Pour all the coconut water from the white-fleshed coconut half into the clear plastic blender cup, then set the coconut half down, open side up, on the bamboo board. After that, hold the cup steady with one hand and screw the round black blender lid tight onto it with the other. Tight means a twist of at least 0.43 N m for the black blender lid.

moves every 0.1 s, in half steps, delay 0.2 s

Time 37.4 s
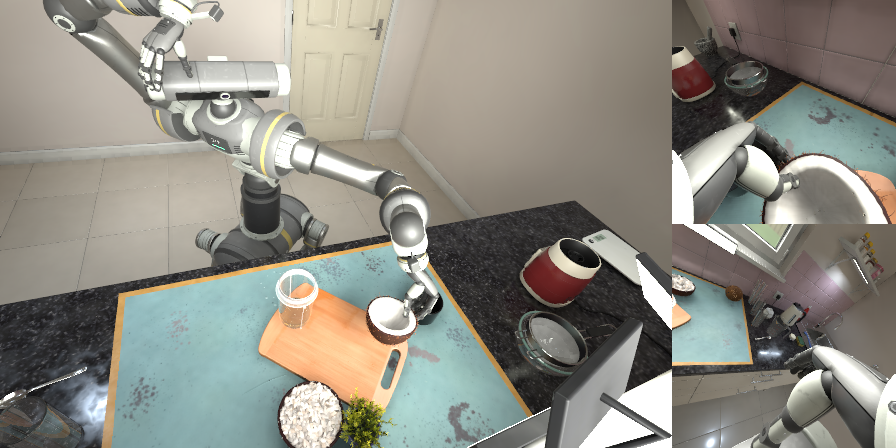C544 R420580435499600500457500410080t513490603i518589604m503590605r489590602l476588586e355562468 L565655343473585454404472506011t513474604i517450605m503451604r490457600l477453592e561640439

L502534501520502500500t504465481r500502499
L502534501520502500500
L502530501517502501500
L501526503511502500500
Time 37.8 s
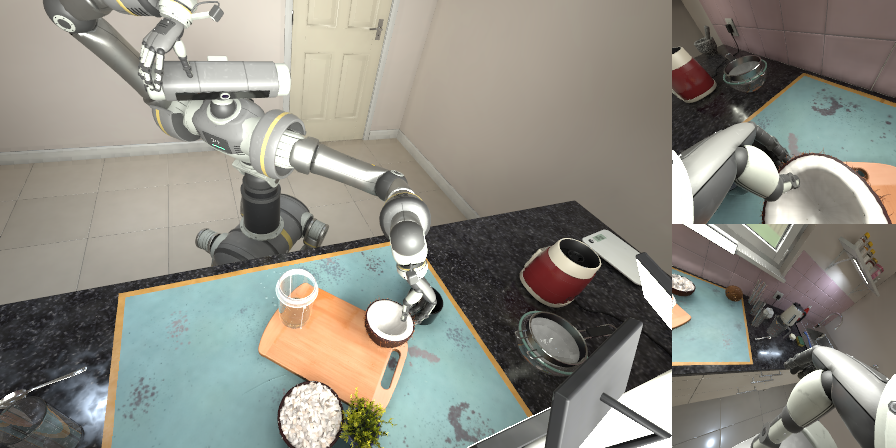C544 R420580435499600500457500410080t513490603i518589604m503590605r489590602l476588586e355562468 L565661343473589464404473505011t513474604i517450605m503451604r490457600l477453592e560638436

L499520502t502473489i500516493m500505498
L502512501t501490497i500506498m500502499r500501500
L500502500t500501500i499500500m500499500r500499500
Li499499500l500499500
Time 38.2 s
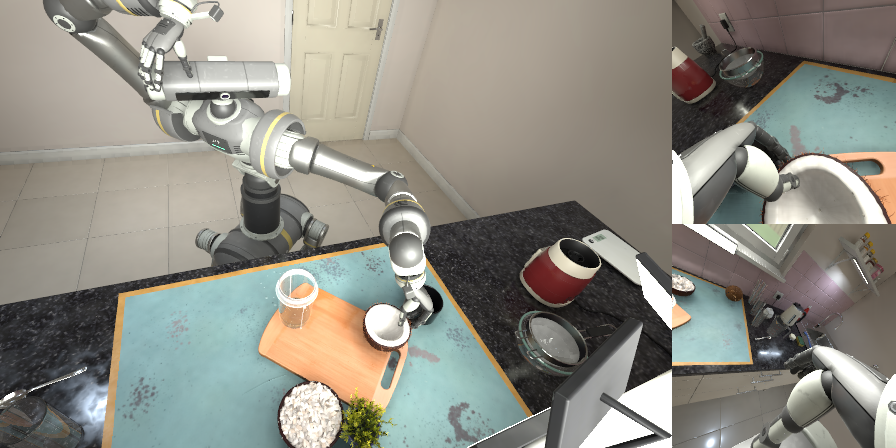C544 R420580435499600500457500410080t513490603i518589604m503590605r489590602l476588586e355562468 L565668343473592472404473503012t513474604i517450605m503451605r490457600l477453592e560637435

Li500499500m500499500r500499500l500498500
Lt500500499i500499500m500499500r500499500
Lt500502500i500497500m500497500r500497500l500496500
Lt500505499i500493499m500492500r500492501l500494500
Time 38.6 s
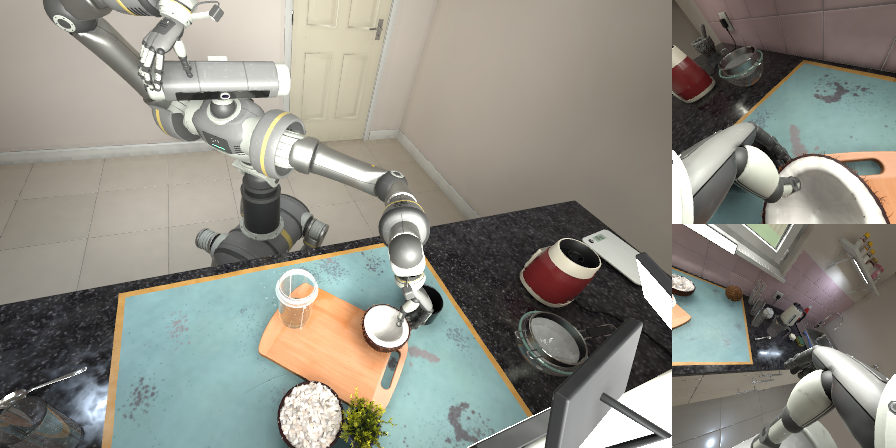C544 R420580435499600500457500410080t513490603i518589604m503590605r489590602l476588586e355562468 L565667343473592472404473503015t513477605i516448606m503449605r490456600l477453592e560637435

Lt500507500i501491499m500490500r500486501l500490500
Lt500508500i501491500m500490501r500489501l499487500
Lt500505500r500490501l500488500
Lt500502500r500493501
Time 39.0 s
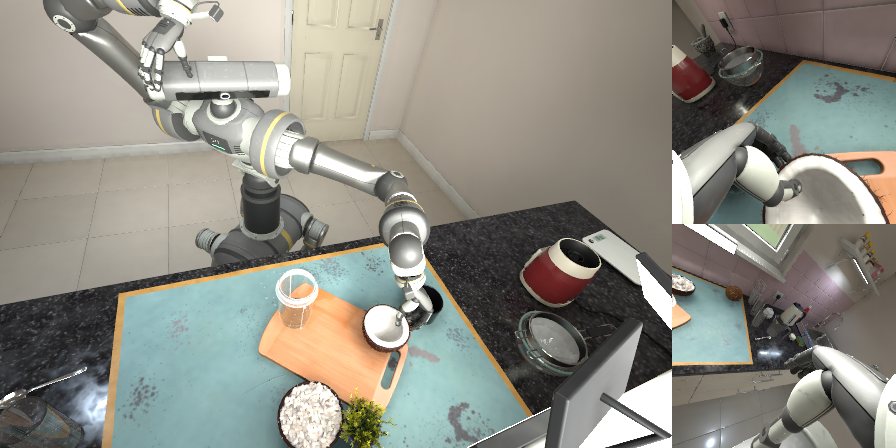C544 R420580435499600500457500410080t513490603i518589604m503590605r489590602l476588586e355562468 L565667343473592472404472503026t513481604i517442605m503442605r490448601l477446592e560637435

hold
hold
hold
hold
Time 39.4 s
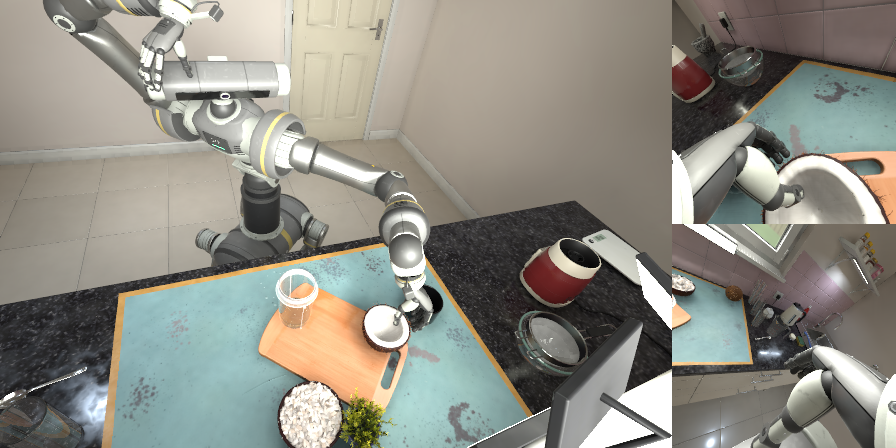C544 R420580435499600500457500410080t513490603i518589604m503590605r489590602l476588586e355562468 L565667343473592472404472503036t512485604i517437605m503436606r490437602l477434592e560637435

Rt500499500i500501500
Rt500494498i500507497m500504498r500502499
Rt498487493i500515491m500511494r500508496l500504497
Rt499483489i500519487m500517489r500515491l499508494
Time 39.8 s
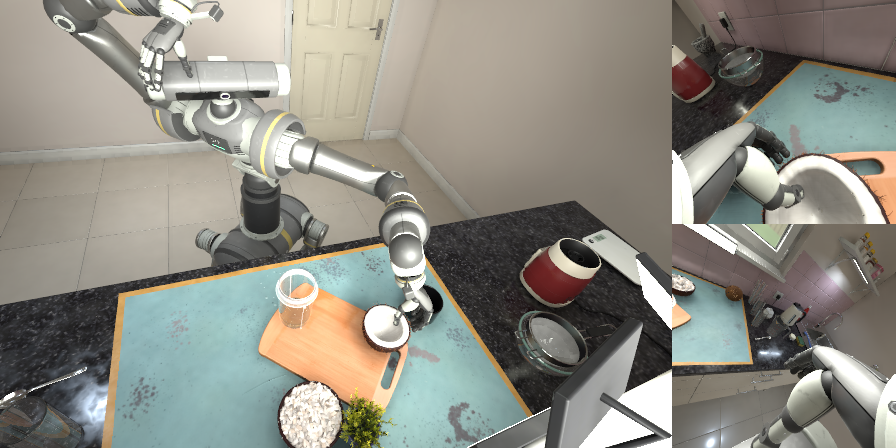C544 R420580435499600500457500410080t512489603i518589604m503590605r489590602l476588586e355562468 L565667343473592472404472503036t512485604i517437605m503436606r490436602l477434592e560637435

Rt500485488m500516488r500516489l498514488
Ri500509492m500510492r500510492l498515486
Ri500504496m500505496r500507494
Rt501498498m500502498r500504496l499505494
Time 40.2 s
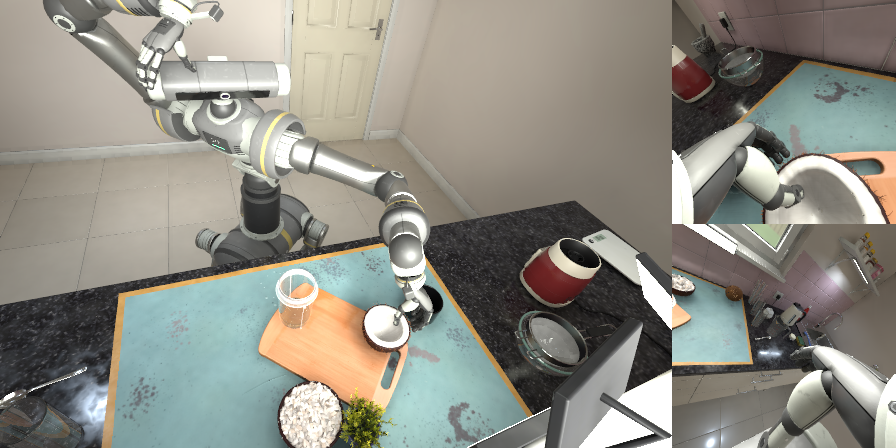C544 R420580435499600500457500410080t512473593i518606594m503605595r489603594l476594581e355562468 L565667343473592472404472503036t512485604i517437605m503436606r490436602l477434592e560637435

Ri500500499
R504502491499500497500t500503503i500493505m500496503r500495504l501496505 L500490500
R509508473499498491500t500507506i500490508m500492507r500491507l502493508 L500472500
R517514451500496485500t500510508i500488509m500489509r500489509l502491509 L502454501501504498500t500503500i500497500m500497500r500496500l499497500
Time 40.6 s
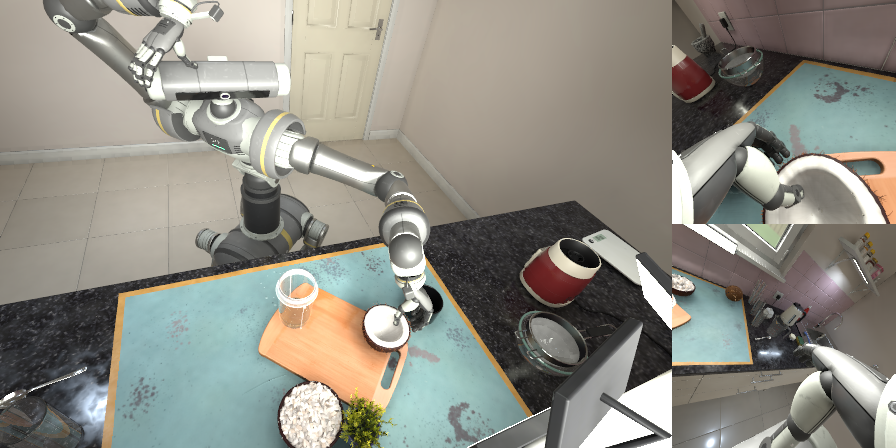C544 R420580435499600500457500410080t513469589i518610590m503610591r489610588l474605570e355562468 L565667343473592472404472503036t512485604i517437605m503436606r490436602l477434592e560637435

R524520430500496480500t500510507i500495503m500495504r500496503l501496504 L505442504502510496500t500507500i500493500m500493500r500493500l500495500e499488497
R531524417499496476500i500496502m500495503r500496503l500497503 L511452511502518494500t500510500i500490500m500491500r500490500l500493500
R535528413498496473500t500501501i500497501m500499500 L514478517501526492500t500511500i500489500m500489499r500489500l500493499
R535534408497496472500t500505501i500491504m500495501 L516496520502530490500t500511500i500489500m500489500r500489500l500492498
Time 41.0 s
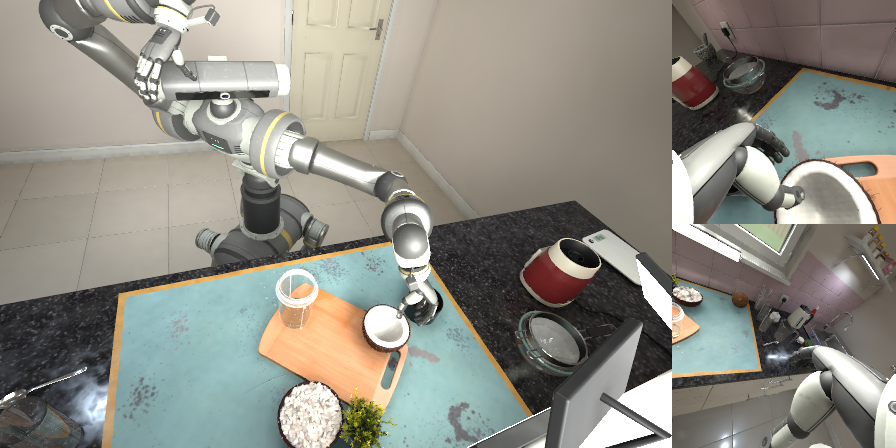C544 R423583425509600500459504409080t513478597i518599599m503601599r489600596l476596579e355565462 L565658344473592473404474507042t512488604i517434605m503433606r490433603l477431592e560636433

R534536406495496472500t500496497i500500501m500498501 L516500520503532488500t500511500i500490500m500489500r500489499l500491497
R534538410495496472500t500499499 L516500520501534487500t500511499i500489499m500489500r500489499l500490496
R533540412497496472500t500504502i500501500 L517500522501534487500t500511498i500490498m500489499r500489499l500491495
R534544415497496472500t500518507i500491503m500496501e500546459 L517500522503534488500t500511496i500490496m500489497r500489497l500491494
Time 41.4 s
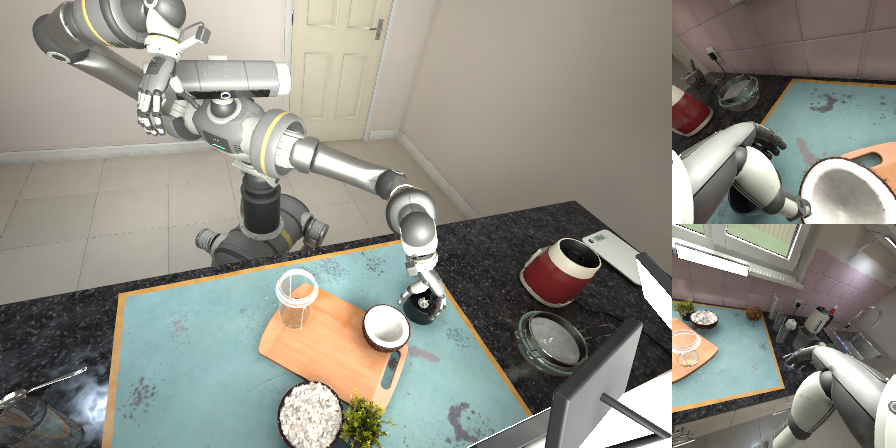C544 R432590403532595498464510407080t513481598i518595601m503597600r489598597l476595580e355576448 L569656348475595482406482530073t512503604i517418606m503418606r490417602l477419589e561639440

R534548415494496473500t500500501i500501499m500500501 L517502520503532488500t500511495i500490495m500489495r500489495l499489493
R533550416494496473500m500501500 L516500520502532490500t498510495i500490494m500490494r500492495l499490493
R535554419494498473500 L515502522502534490500r500494496
R534560421491496475500i500502499 L516504520503534488500e503504529
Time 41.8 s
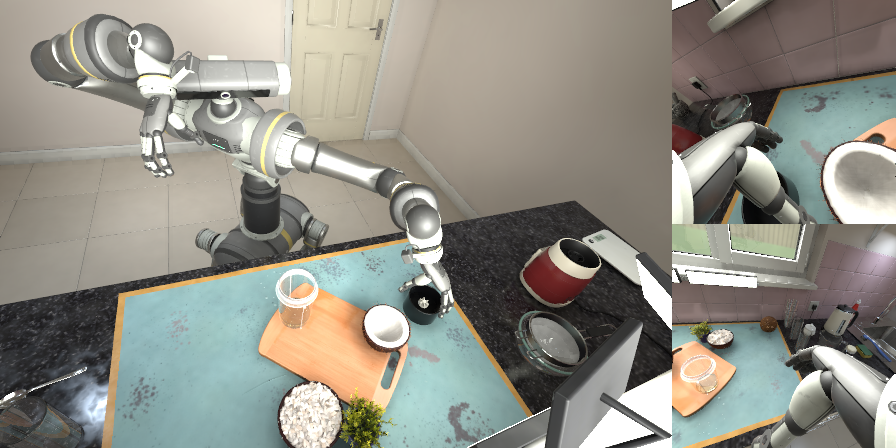C544 R440600384550587497470514406080t513488602i518593601m503596601r489598598l476595581e356587438 L573656353480597489415489552081t512516600i518405601m503404602r490403598l477409584e562641446

R535564424491496475500 L517506520503532488500t501502499l500497497
R537568429493496475500 L515510522503532488500t502501499
R539572434493496475500 L515512522502534490500
R540576441491494475500 L517516522502534490500l499498498
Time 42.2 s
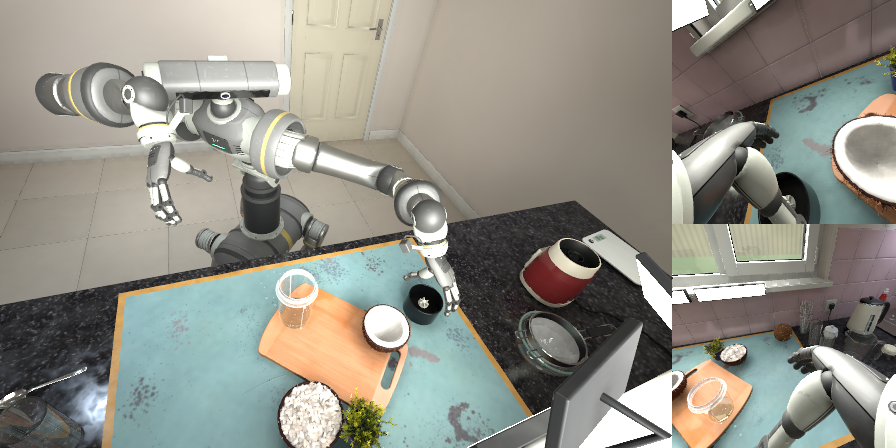C544 R448613367566575494476514404080t513481599i518597599m503598601r489598598l476595581e358602429 L577657358487599495431495572081t511521598i518400598m503399599r490399596l477404580e562643452

R542580448489494474500 L517516520503532488500
R545584456489492476500 L516516520503530488500
R548586464491490476500 L514514519502528490500
R550588474491490476500e527582488 L511510515501524494500
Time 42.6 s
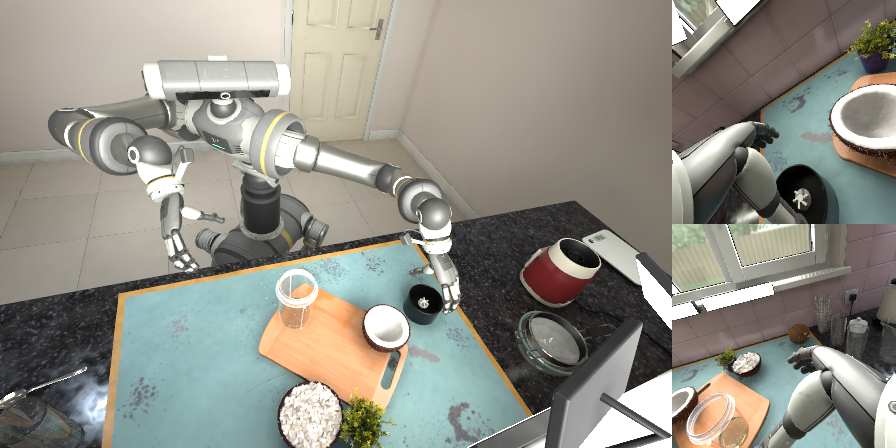C544 R457629354579561493483511402080t513481599i518597599m503598601r489598598l476595581e362619423 L581660363495600499450498587081t513522597i518400598m503399599r490399595l477404580e562645457

R553590483489490476500e527566492 L508508512501518494500
R552586496489488476500e527566494 L505506509500512496500
R551580507492488479500
R544568510493490482500
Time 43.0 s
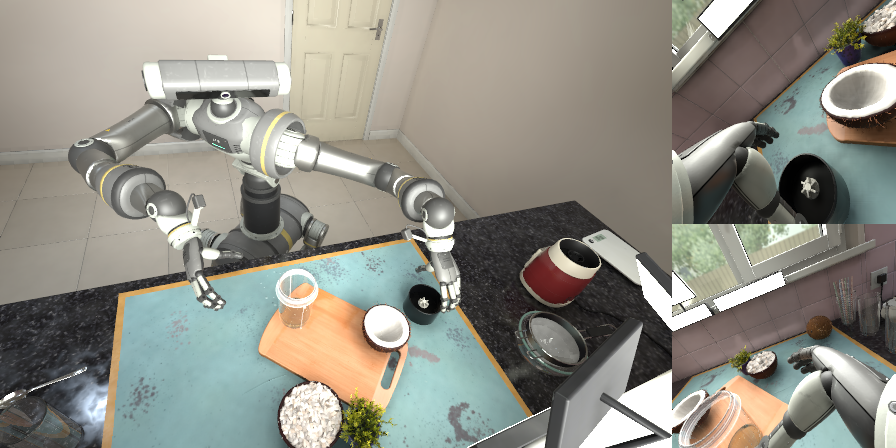C544 R469648349589546496493505400080t513481599i518597599m503598601r489598598l476595581e368635420 L583662366500600500465500594081t513522597i518400598m503399599r490399595l477404580e562647460

R535550510493490486500
R522530509495494491500
R509512504
hold
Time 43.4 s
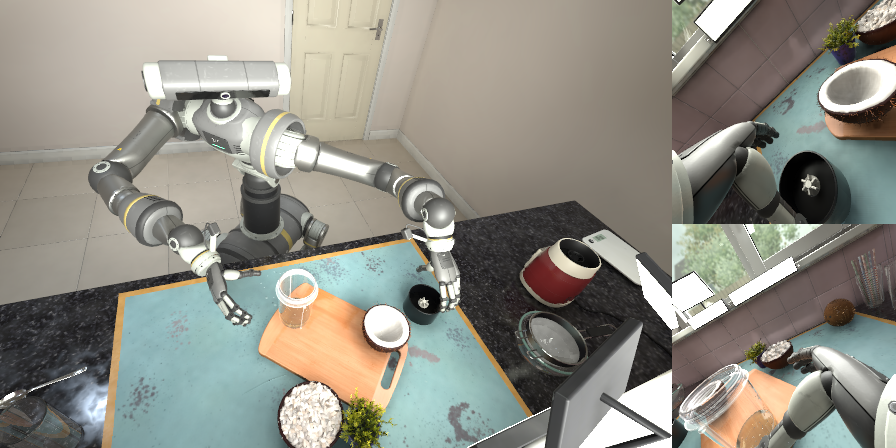C544 R478660351594535501501500400080t513481599i518597599m503598601r489598598l476595581e373647421 L583662366500600500466500594081t513522597i518400598m503399599r490399595l477404580e562647460

hold
hold
R515504500t500501500i500499501m500499501r500499501l500499500 L502514501
R534508502 L501530503
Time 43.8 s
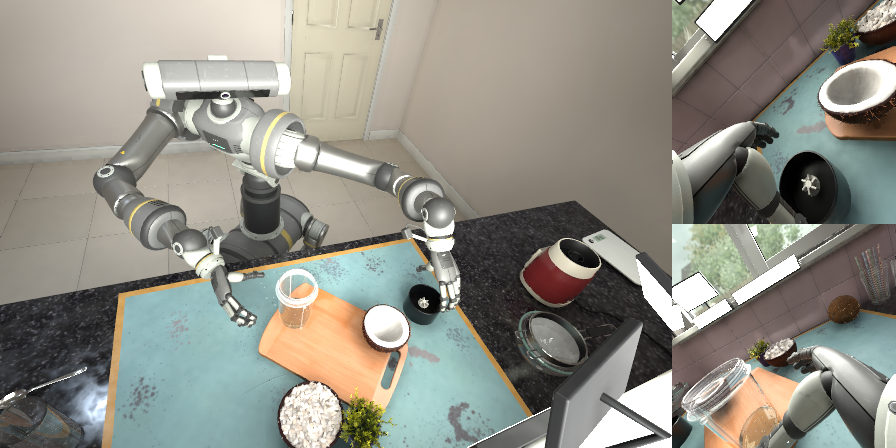C544 R478661352594534501501500400080t513481599i518597599m503598601r489598598l476595581e373648421 L583662366500600500466500594081t513522597i518400598m503399599r490399595l477404580e562647460

R556512502 L501544503
R565514501 L501548503e499504513
R564514503 L502540501e498506510
R558512503 L502530501e498508506
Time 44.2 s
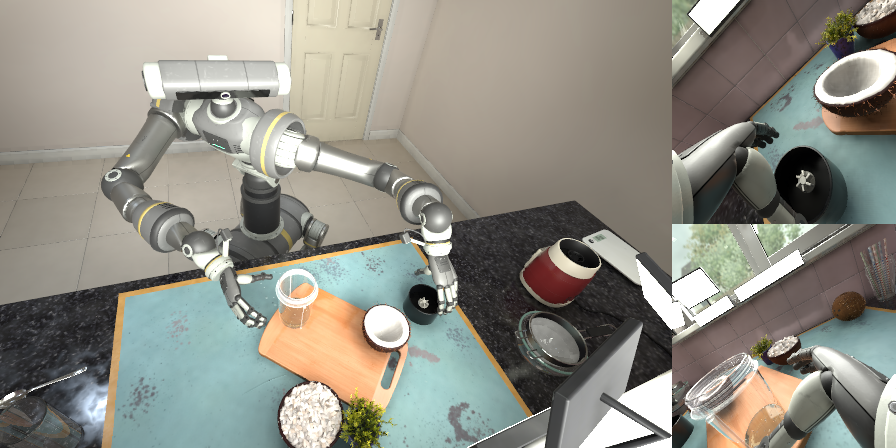C544 R485663352594534501502500400080t513482599i518596600m503597602r489598598l476594581e379650420 L583668366500600500466500594081t513522597i518400598m503399599r490399595l477404580e562649462

R543510501 L500516500
R532506501
R517504501
hold
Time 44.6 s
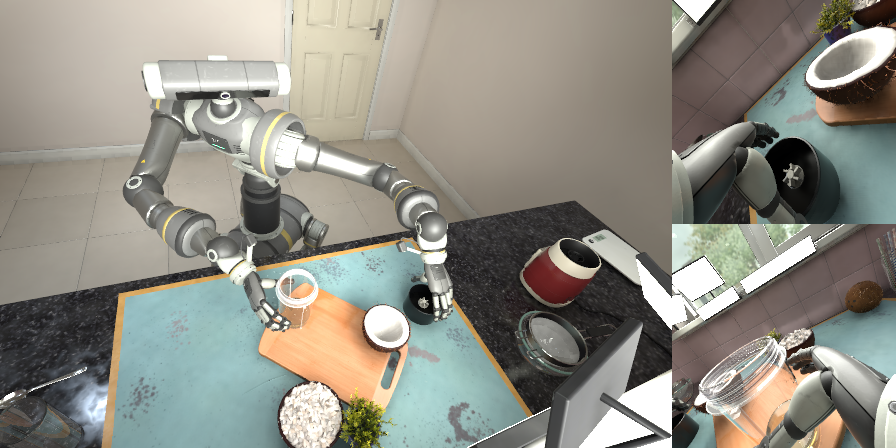C544 R497665352594534501502500400080t513482599i518596600m503597602r489597598l476594581e391653420 L583675366500600500466500594081t513522597i518400598m503399599r490399595l477404580e561650463

hold
Rt500501500i500497501m500498501r500497502l500498502 Lt500498501i500503501m500502501r500501501l500507505
Rt500504503i500493504m500494503r500493503l500495505 Lt500495503i500506504m500505504r500505503l500511508
Rt500508504i500491504m500491503r500490503l501492506 Lt500492505i500509506m500508506r500508505
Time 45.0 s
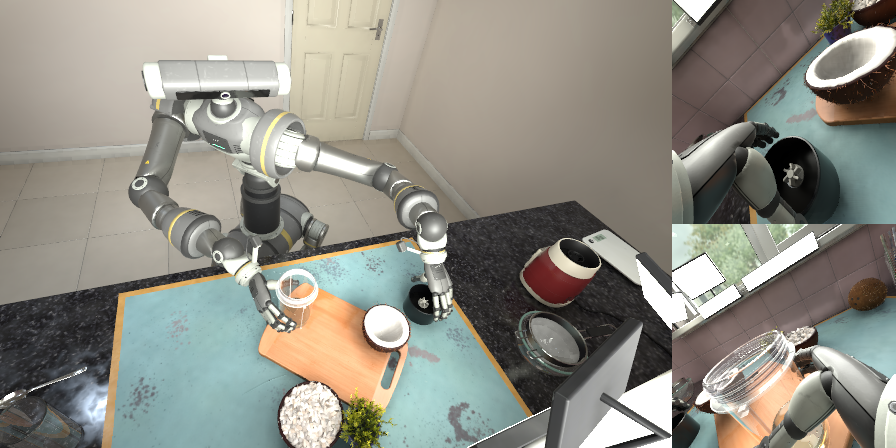C544 R499666352594534501501500400080t513482599i518596600m503597602r489597599l476594581e394653420 L583675366500600500466500594081t513522597i518400598m503399599r490399596l477404580e561650463

Rt500510505i500489504m500489503r500489502l501491506 Lt500490506i500510506m500510506r500510506
Rt500502501i500489502m500489501r500490501l501491505 Lt500492504i500511504m500511503r500511504l500504502
Rm500490501r500490500l500493504 Lt500493503i500502501m500512501r500511502
Ri500499500m500494500r500495500 Lt500497501i500501500m500501500r500506500l499500500
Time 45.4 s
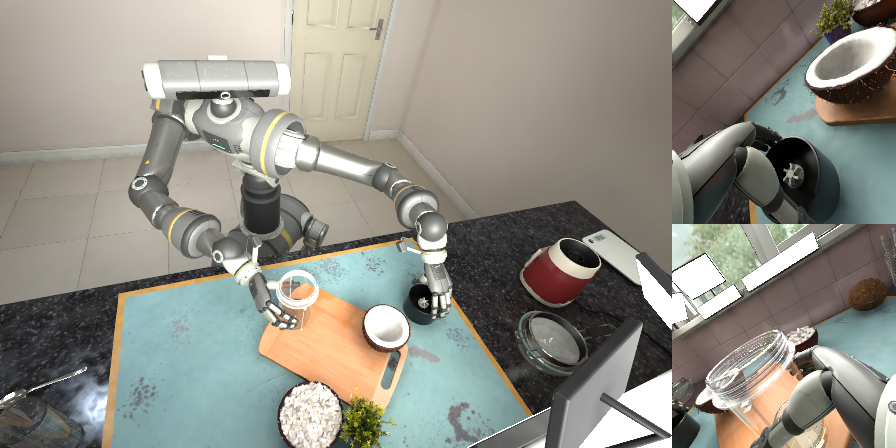C544 R499666352594534501501500400080t513488603i518587605m503588605r490587602l477587586e394653420 L583675366500600500466500594081t513514602i518408603m503407604r490406600l477415587e561650463

Rt500518504i500495501m500499500r500497500 Lt500481505i500507503m500502501l500498499
Rt501536505i499486502m500498500r500497501 Lt501466504i500516504m500506501r500503501
Rt502546501i499479501m500493500r500494501 Lt501454502i499522504m500512501r500505501
Rt501540500i499477501m500489500 Lt501457501r500507501
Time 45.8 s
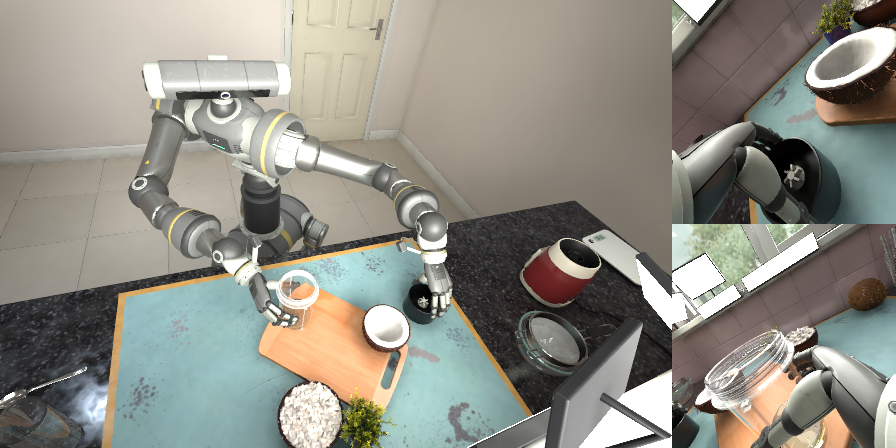C544 R499666352594534501501500400078t512491604i518582605m503582605r489580602l477579590e394653420 L583674367500600500466500594081t513512603i518410604m503411605r489415602l477416588e561650463

Rt501540499i500472499m500485499l500499500 Lt501458501i499523504m501513501
Rl500498501 L501504498500500500500r501507501
R500500500 Lr501507501
Ri499474500
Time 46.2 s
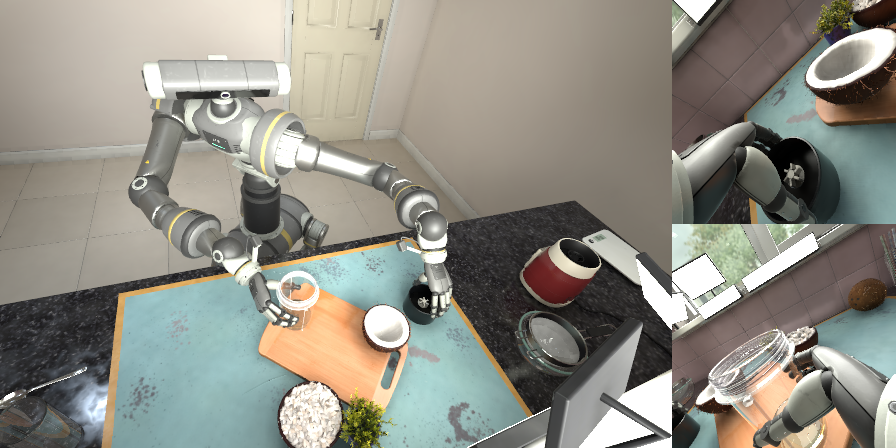C544 R499666352594534501501500400074t513495605i518582605m503582605r489581602l477577591e394653420 L583674367500600500466500594081t513510603i517410604m503411605r489415602l477415588e561649463

L500500500
L500482500
L499460497
L494434498
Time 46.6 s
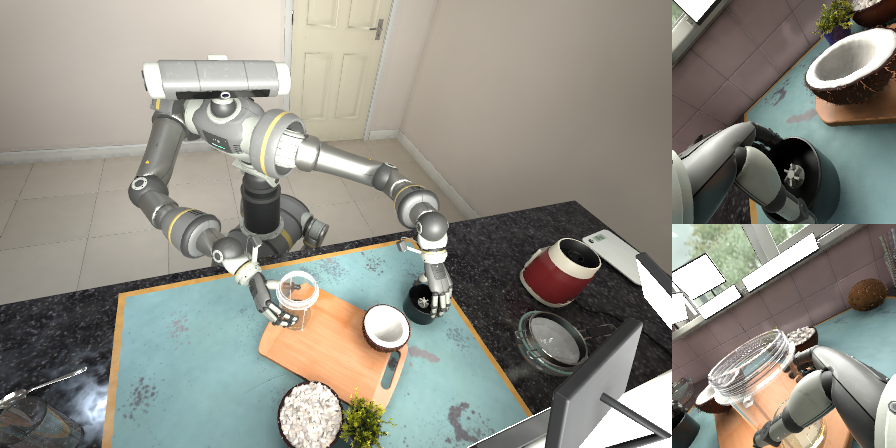C544 R499666352594534501501499400074t513495605i517582605m503582605r489581602l477576591e393653420 L583674367500600500466500594081t513510603i517410604m503411605r489415602l477415588e561649463

Rt500539500 L486418498
L464416493
L442422488
L428428485e504474469
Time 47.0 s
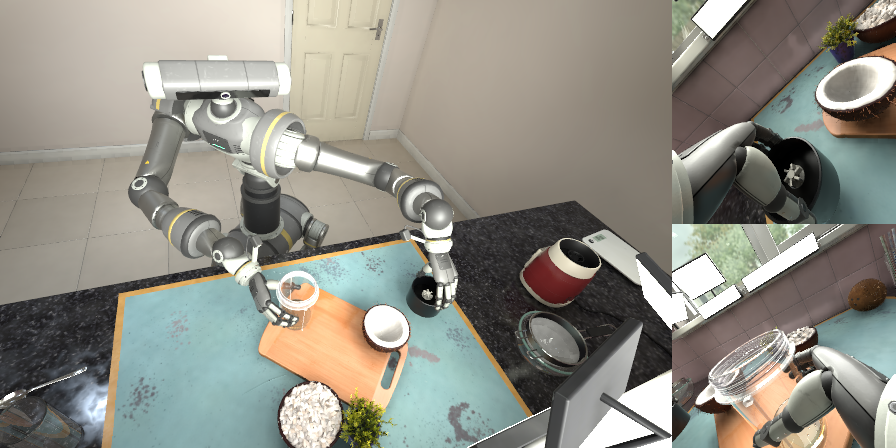C544 R499666352594534501501499400075t512495605i517582605m503582605r489581602l477576591e393653420 L581659366500600500466500594081t513510603i517410604m503411605r489415602l477415588e562646459

L424432485e503472467
L422432484e502474460
Rt499540500i500474500 L422434484
L418442484t499459501m500513501r501508501
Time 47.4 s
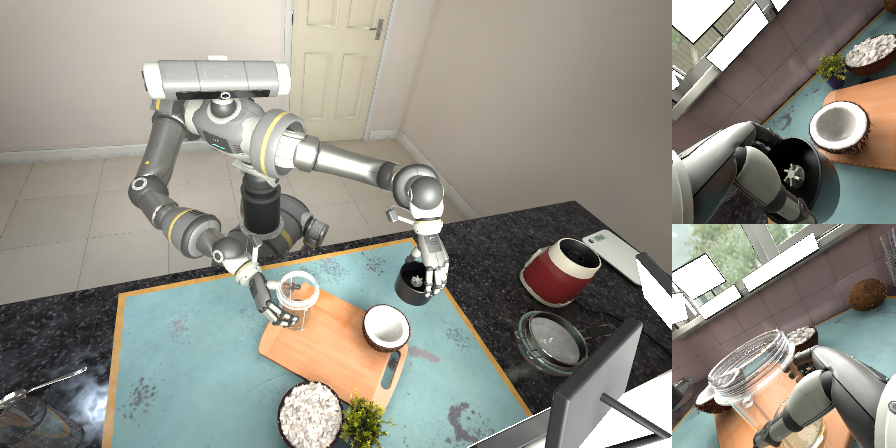C544 R499666352594534501501499400075t512494605i517582605m503582605r489581602l477576591e393653420 L566644363500600500466500594081t513510603i517410604m503411605r489415602l477415588e563640451

L412450482
L406460480
L404470481
L403482483
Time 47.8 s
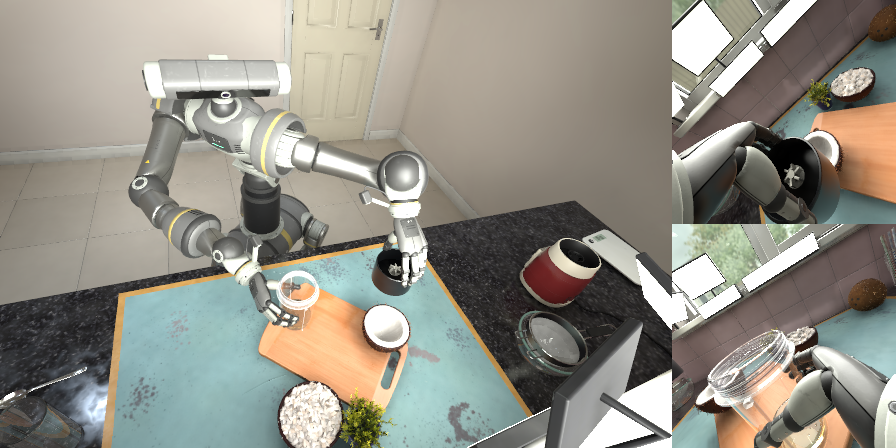C544 R499666352594534501501500400075t511494604i518582605m503582605r489581602l477576591e394653420 L547632360500600500466500594081t513510603i517410604m503411605r489415602l477415588e561635440

L399492481
L399498481
L402500480500498500500
Rt501539500 L410502481500492500500
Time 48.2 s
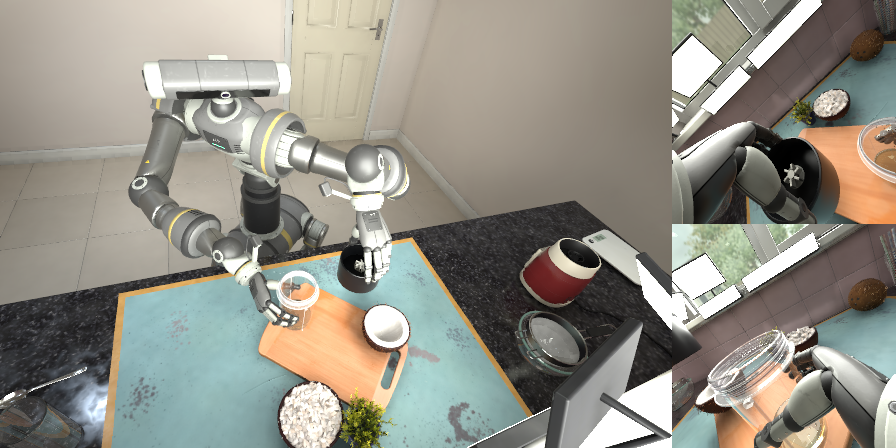C544 R499666352594534501501500400075t511494604i518582605m503582605r489581602l477576591e393653420 L525629356500600500466500594081t513510603i517410604m503411605r489415602l477415588e558630428

L424504485502484501500
L452502490500474500500
L478502495500468500500
L493502497499474502500
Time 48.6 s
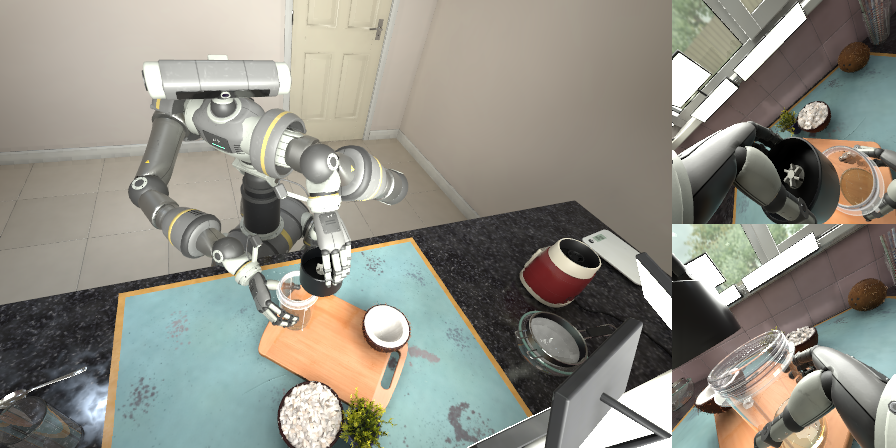C544 R499666352594534501501500400075t512494604i518582605m503582605r489581602l477576591e394653420 L509629353500600500460500592081t513510603i517410604m503411605r489415602l477415588e553625418

L496500498500482500500
L496500498500486500500
R500500500e498500499 L494500498500488500500e495480496
Re498500499 L496500498500486500500e498470504
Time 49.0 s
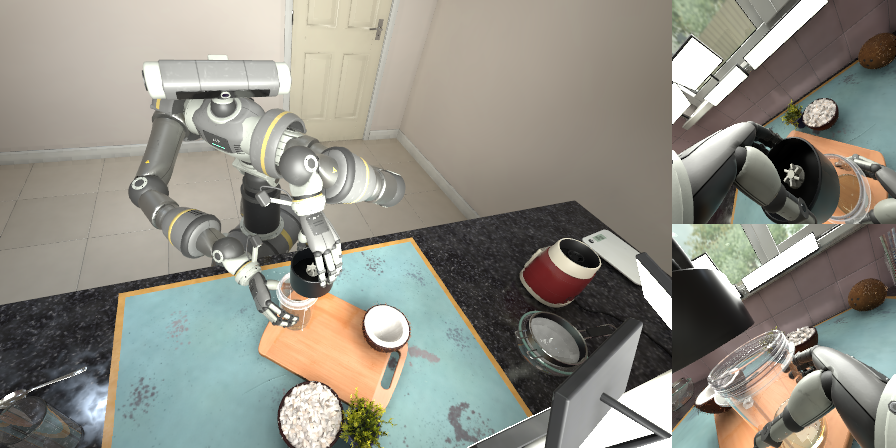C544 R499666352594534501501500400075t512494604i518582605m503582605r489581602l477576591e393653420 L506630353500600500443500582081t513510603i517410604m503411605r489415602l477415588e550623413

Re500502500 L496498500500476500500e495454502
L496500500500466500500e487442501
L496500498500462500500e485438500
L494502498500462500500t498460501r502508501e480440496
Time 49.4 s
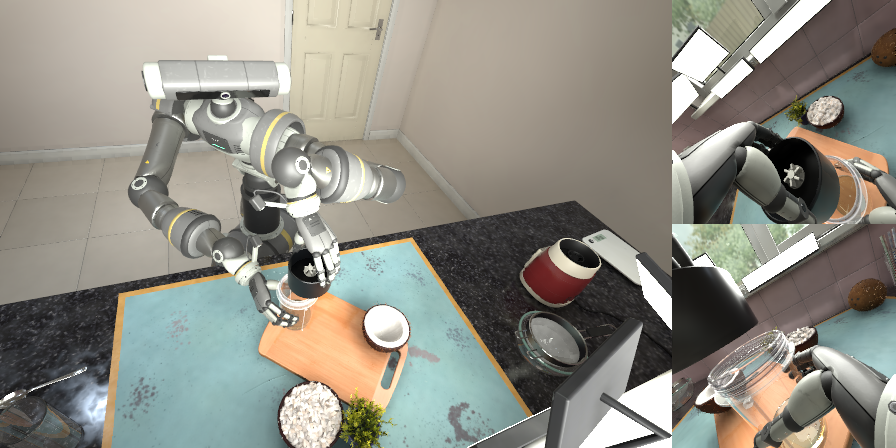C544 R499666352594534501501500400075t512494604i518582605m503582605r489581602l477576591e393653420 L504630352500600500434500575081t513510603i517410604m503411605r489415602l477415588e549618413

L492504499500464500500e475446492
L492502499501464498500e473448491
L492500499500464500500e470450489
Rt501538501i499473500r501493501 L492502499500464500500e471452492
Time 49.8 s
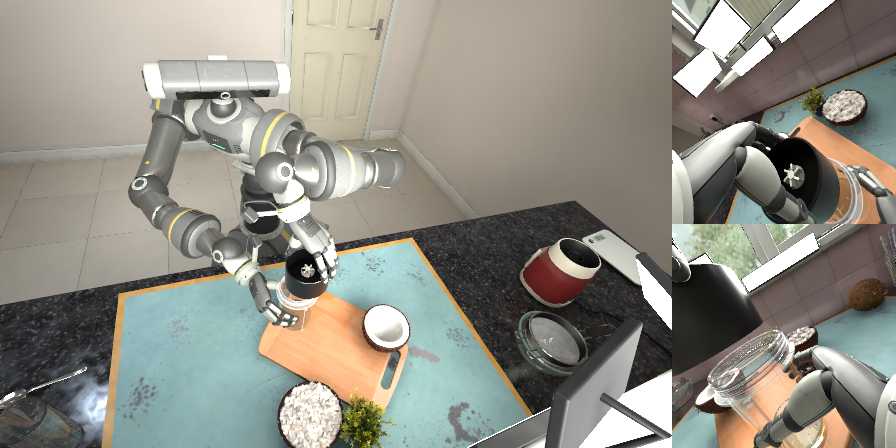C544 R499666352594534501501500400075t512494604i518582605m503582605r489581602l477576591e393653420 L503631352500600500416500554081t512510603i517411604m503411605r490415602l477415588e545605412

L492502499500464500500e469454491
L493502497500464500500t501460502i499521504e466454492
L493502497500466500500e466456494
L493500497500470500500e466460494
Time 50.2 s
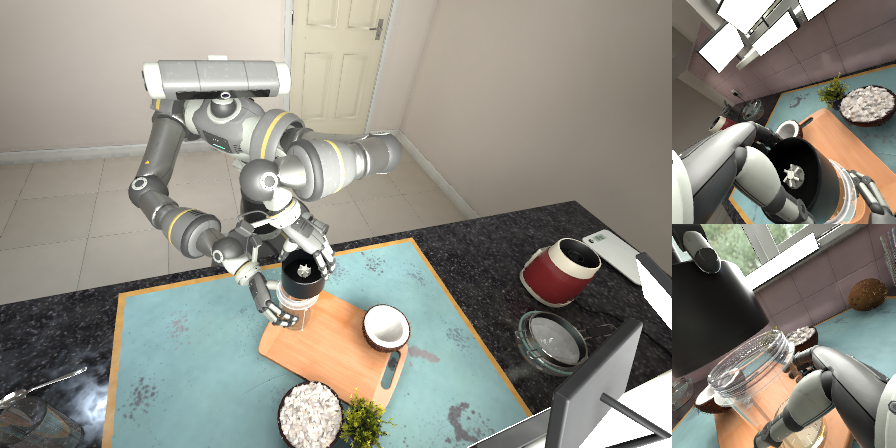C544 R499666352594534501501500400075t512494604i517582605m503582605r489581602l477576591e394653420 L501631352500600500403500525081t511511603i518411604m503411605r490415602l477415588e537592410

L494500499500476500500e471468496
L496500500500482500500
Le487486499
hold
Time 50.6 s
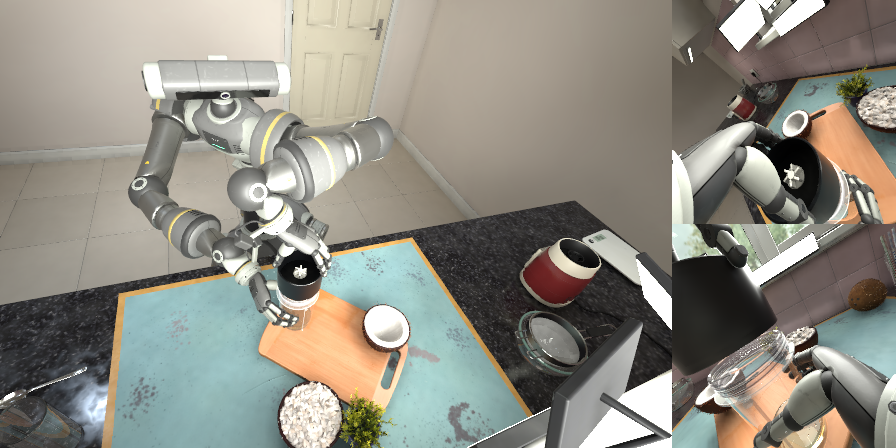C544 R499666352594534501501500400075t512494604i517582605m503582605r489581602l477576591e393654420 L500632351500600500400500505081t512511603i518411604m503411605r490415602l477415588e531585409

L502498501500500500500
Rt501537501r501494500
hold
hold
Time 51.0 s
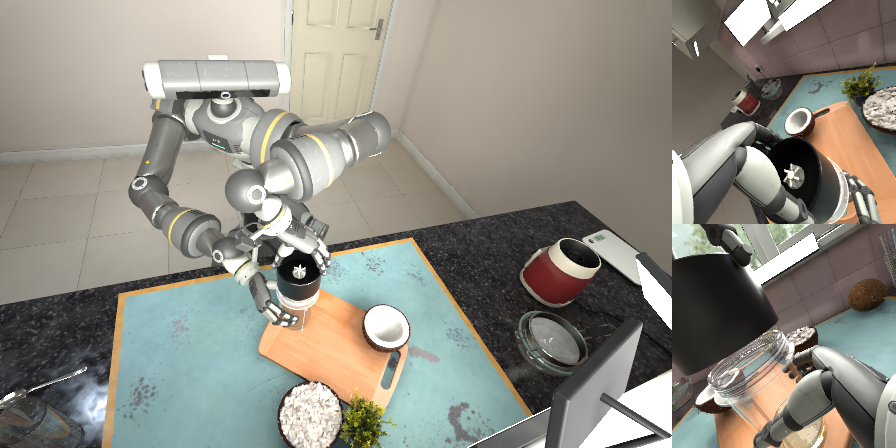C544 R499666352594534501501500400075t512494604i517582605m503582605r489581603l477576591e393653420 L500632351500600500400500502081t512511603i518411604m503411605r490415602l477415588e530584409

L500500500
Rm500486500r500493501 L498504499e497496501
L499510497e495492502
L501510498e492488503
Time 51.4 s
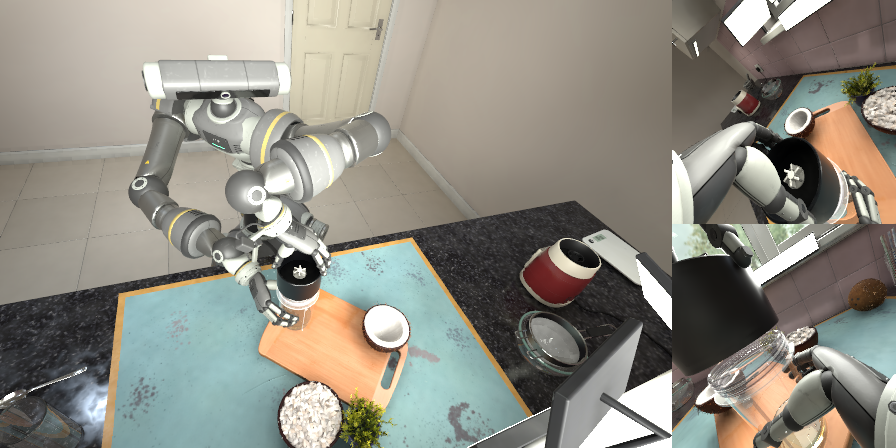C544 R499666352594534501501500400075t512494604i517582605m503582605r490581602l477576591e393653420 L500632351500600500400500502081t512511603i518411604m503411605r490415602l477415588e530584409

L501510498t502460502r501509502e494490504
L500510500e494490504
L500510500e494490504
L500510500r501507501e491490501
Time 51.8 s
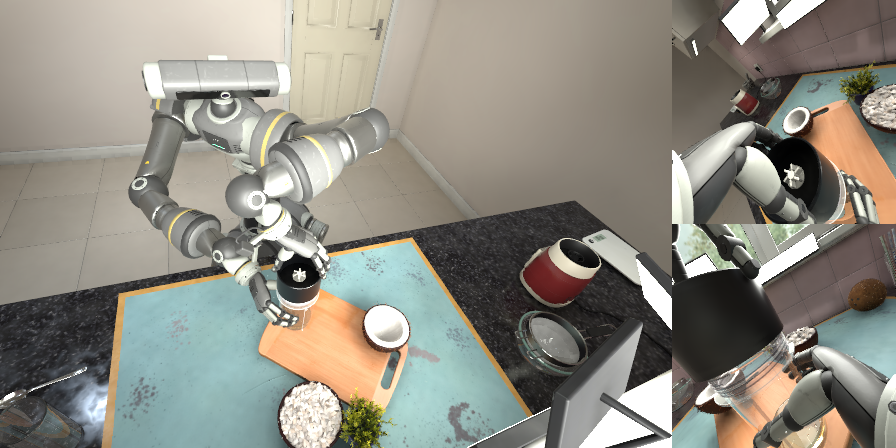C544 R499666352594534501501499400075t512494604i517581605m503582606r489581602l477576591e393654420 L500634351500600500400500502081t513511603i518411604m503411605r490415602l477415588e528582410

L500510500e494490504
L500510500e492490503
L500510500e492490503
L500510500e492490503
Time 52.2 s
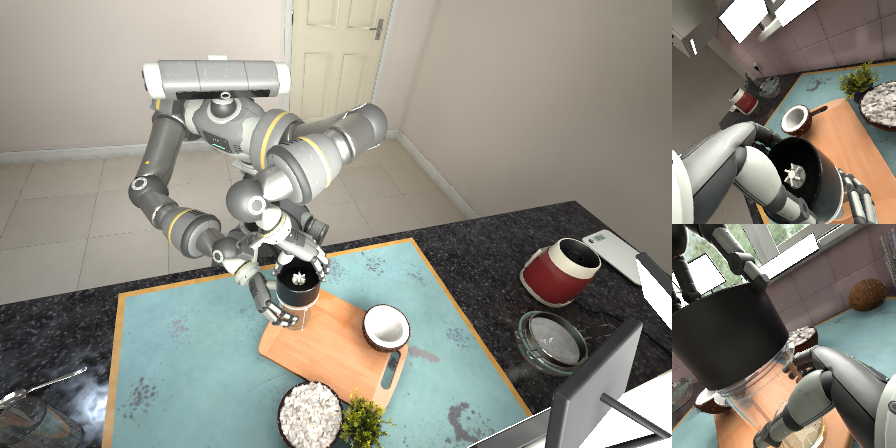C544 R499666352594534501501499400075t512494604i517581605m503582606r489581602l477576591e393654420 L500637350500600500400500502081t514511603i517411604m503411605r490415603l477415588e527580410

L500510500t499460502e493492501
L500508500e496496498
L500512500e499502497
hold
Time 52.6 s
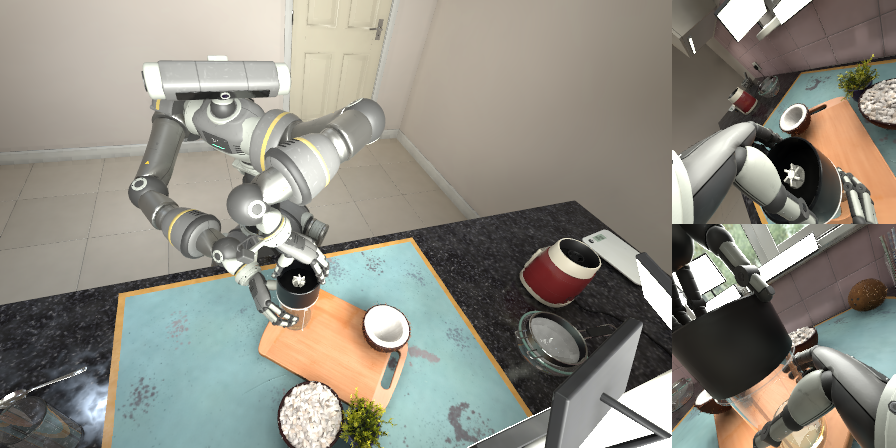C544 R499666352594534501501500400075t512494604i517582605m503582606r489581603l477576591e394653420 L500639351500600500400500502081t513511603i517410604m503411605r489415603l477415588e525578411

L499500497
R501500498t500536501i500472499m501486499
hold
hold
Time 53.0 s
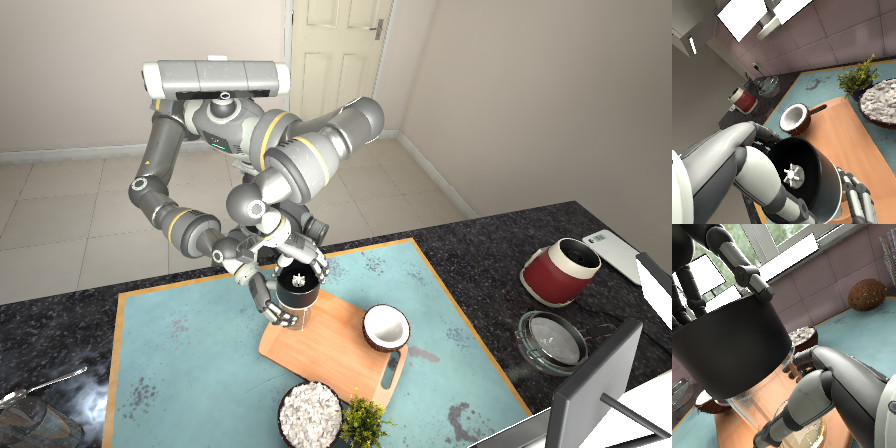C544 R499666352594534501501499400075t512494604i517582605m503582606r489581603l477576591e393654420 L500639350500600500400500502081t513511603i517410604m503411605r489415603l477415588e525578411

hold
hold
Lt499461502m500513501
hold
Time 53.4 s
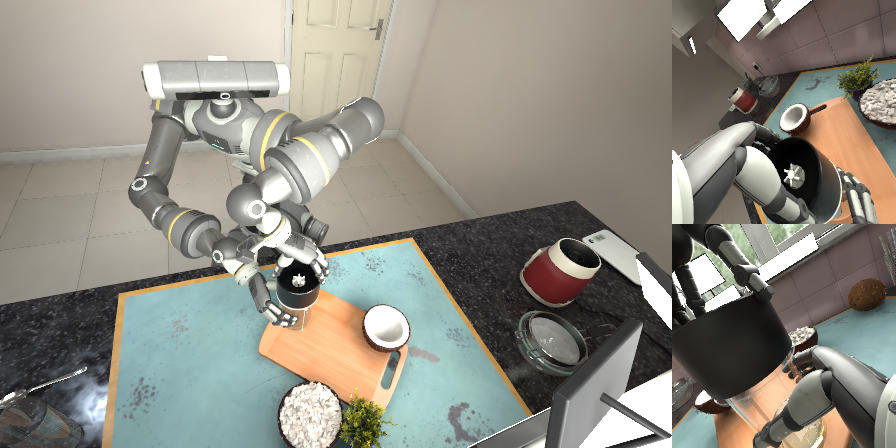C544 R499666352594534501501500400075t512494604i518581605m503581606r489580603l477576591e393654420 L500639351500600500400500502081t513511603i517410604m503411605r489415603l477415588e525578411

hold
hold
hold
hold
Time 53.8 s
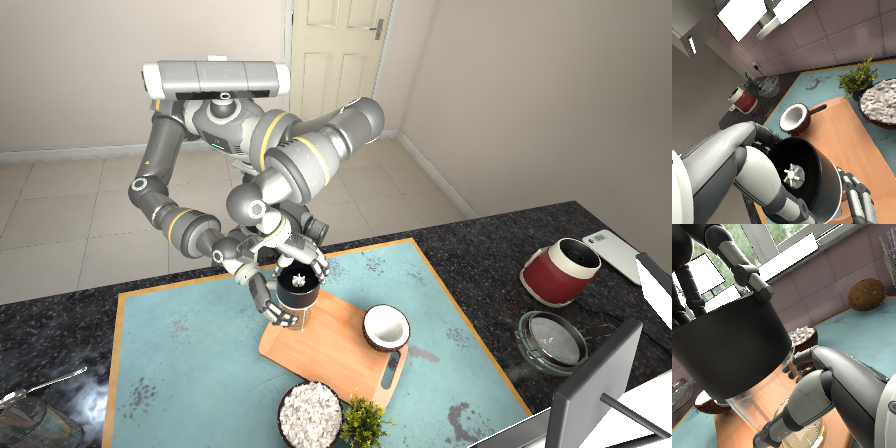C544 R499666352594534501501500400075t512493604i518581605m503581606r489580603l477576591e393654420 L500639351500600500400500502081t513511603i517410604m503411605r489415603l477415588e525578411

L500502500499514502500
L500504500501530503500
L499504502502548501500
L496504500500560500500t498461502m501513501
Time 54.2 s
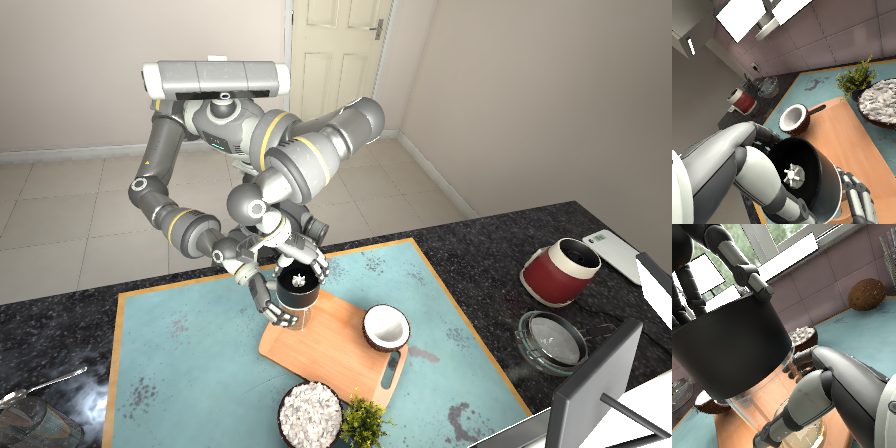C544 R499666352594534501501500400075t512493604i518581605m503581606r489580603l477576591e393654420 L500639350500600500400500506081t513511603i517410604m502411605r489415603l477415588e526578411

L496504500500566500500
L497504501500568500500
L497504501500570500500
L497504501500570500500
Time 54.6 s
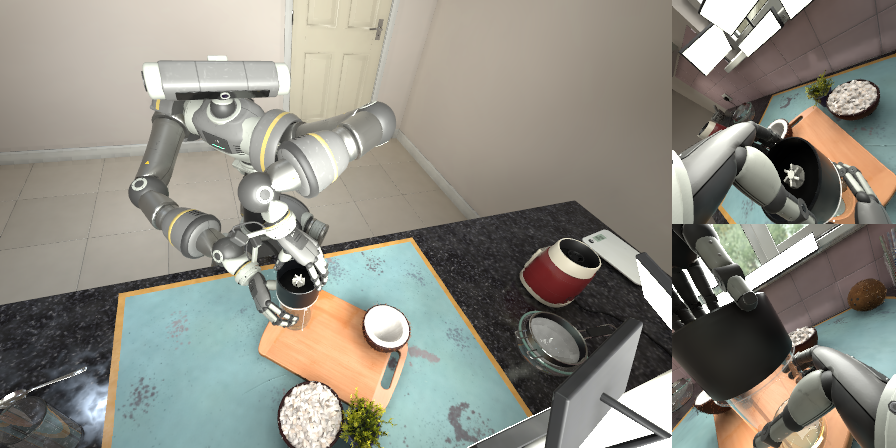C544 R499666352594534501501500400075t512493604i518581605m503581606r489580603l477576591e393654420 L499639351500600500411500545081t512511603i517410604m503411605r489415603l477415588e535582416

L497504501500568500500
L499504502502568501500
L499504502502568501500e548576525
L499504502500568500500
